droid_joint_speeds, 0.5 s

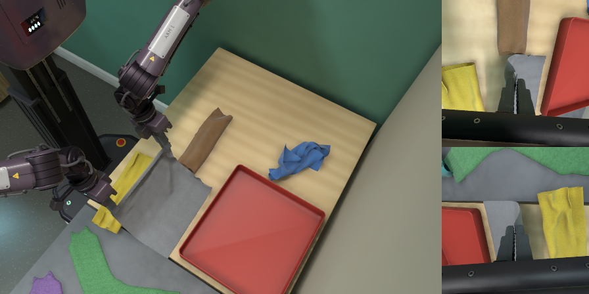R joints 41 64 -82 120 -39 -51 28, 395 -213 944, 42 0 -91, -91 1 -42, 2. L joints 68 19 -107 104 -67 -51 82, 397 22 943, 42 0 -91, 91 0 42, 3. Torso joints 907. Base. Camera 817 -381 1957, -24 42 -88, 85 53 2

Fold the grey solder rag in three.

[-0.06, -0.02, -0.05, -0.03, 0.06, 0.00, -0.03, 1.00, -0.06, -0.03, -0.06, -0.03, 0.05, 0.01, -0.01, 0.94, 0.000, 0.000, 0.000, 0.000]
